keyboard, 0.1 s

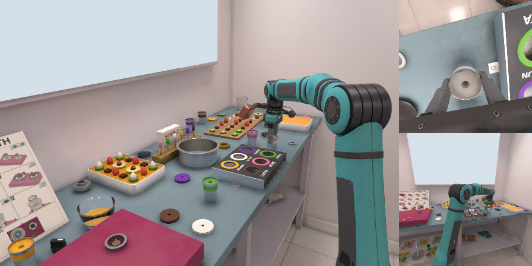R 324 459 1197, 0 100 0, -54 0 -84, 51. Base. Camera 524, -1 33 94, 100 2 0

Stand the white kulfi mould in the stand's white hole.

> r8 x10
